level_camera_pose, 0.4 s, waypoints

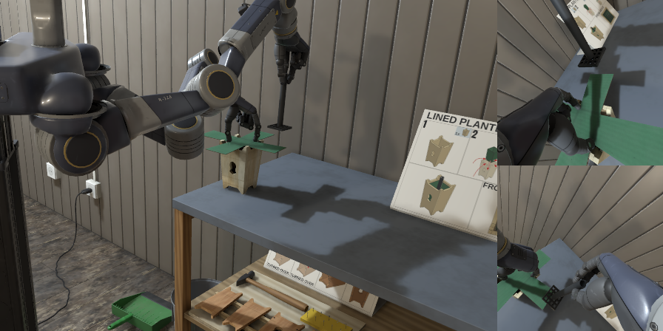R 106 230 1321, 0 100 0, 45 0 89, 6, tips 15 36 124, 24 59 125, 6 57 125, -10 43 56, -22 42 51. L 2 418 1390, 1 100 -8, -98 0 -20, 42, tips 15 -8 125, 16 -85 126, 6 -45 62, -10 -42 56, -22 -42 51. Base. Camera 577, 2 34 94, 100 -5 0
R526558580500600500545500589006t500500500i500500500m500500500r500500500l500500500 L501605597501600492402500480042t500500500i500500500m500500500r500500500l500500500 B500500500

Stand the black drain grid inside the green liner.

R526558580500600500545500589000t502516494i498490496m500492496l501500500 L501604597501600492402500480039t500501500i500499500m500502508r500502507l500501505
